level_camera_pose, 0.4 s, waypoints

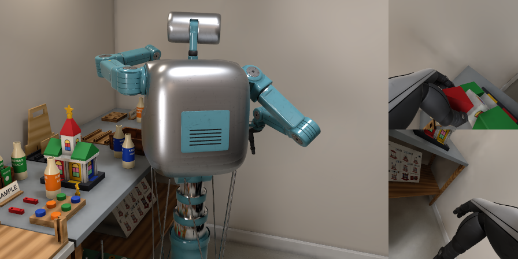R 293 664 1763, 2 100 -9, -26 9 96, 96, tips 15 -12 123, 21 106 124, 4 106 125. L -150 432 2005, 1 100 0, -30 1 -95, 49, tips 15 -12 124, 21 -77 126, 4 -76 125. Base. Camera 664, 1 31 95, 100 -4 0
R573666691502600491474509596096t500500500i500500500m500500500 L463608751501600500470501405049t500500500i500500500m500500500 B500500500

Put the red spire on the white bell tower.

L466610751501600500470501405035t499488499i500507499m500504499
